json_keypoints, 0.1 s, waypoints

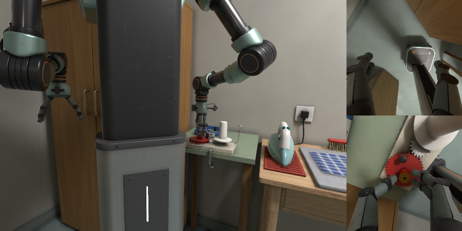R 265 -364 75, -1 1 -100, -98 21 1, 30, tips 0 -24 145, 12 23 147, -12 23 147. L 349 258 159, 0 0 -100, 0 -100 0, 126, tips 0 75 145, 12 -74 147, -12 -74 147. Base. Camera -566 83 315, 93 -34 -17, -34 -94 2
{"right": {"points": [266.5, -364.7, 195.4, 289.5, -368.9, 75.1, 240.6, -358.5, 75.8], "thumb": [0.0, -23.9, 145.5], "index": [11.5, 23.1, 147.1], "middle": [-11.5, 23.2, 146.9]}, "left": {"points": [349.6, 257.7, 278.6, 349.5, 185.0, 158.4, 349.4, 331.1, 158.8], "thumb": [0.0, 75.2, 145.4], "index": [11.5, -74.1, 146.5], "middle": [-11.5, -74.1, 146.5]}, "base": [0.0, 0.0, 0.000]}

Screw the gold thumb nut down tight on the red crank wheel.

{"right": {"points": [266.6, -364.5, 193.0, 289.8, -366.3, 72.6, 240.0, -360.9, 73.4], "thumb": [0.0, -24.3, 145.5], "index": [11.5, 23.2, 147.0], "middle": [-11.5, 23.4, 146.9]}, "left": {"points": [349.5, 258.1, 278.5, 349.5, 185.1, 158.5, 349.4, 331.2, 158.6]}, "base": [-0.2, 0.2, 0.000]}
